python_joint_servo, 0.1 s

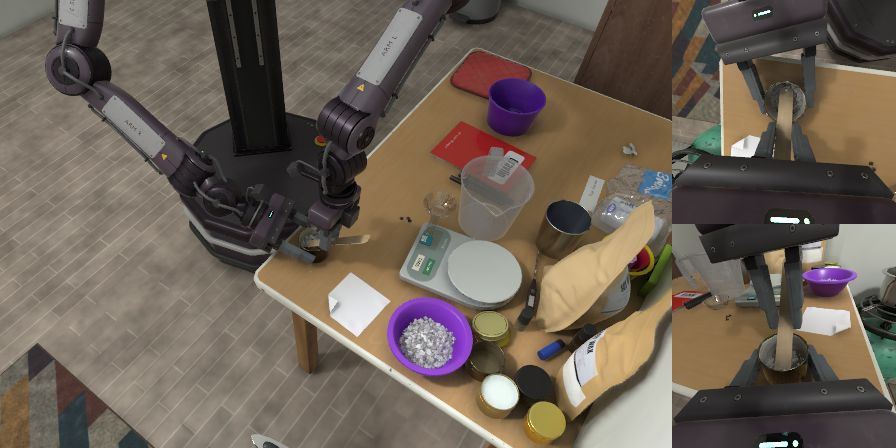R joints 30 21 -76 67 -4 12 -145, 506 92 26, 42 82 -38, 89 -46 0, 62. L joints 82 25 -116 75 -53 2 10, 527 120 65, 3 -12 -99, -74 67 -10, 22. Torso joints 541. Camera 1148 33 918, -61 10 -79, 16 99 0
right.servo_j([0.528, 0.370, -1.323, 1.167, -0.064, 0.201, -2.534])
right.gripper.move(0.062)
left.servo_j([1.427, 0.433, -2.023, 1.318, -0.927, 0.036, 0.175])
left.gripper.move(0.022)
torso.move(0.541)

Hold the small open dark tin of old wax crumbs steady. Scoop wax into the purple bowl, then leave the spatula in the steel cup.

right.servo_j([0.528, 0.368, -1.324, 1.162, -0.063, 0.203, -2.535])
right.gripper.move(0.056)
left.servo_j([1.422, 0.444, -2.031, 1.262, -0.900, 0.159, 0.132])
left.gripper.move(0.000)
torso.move(0.542)
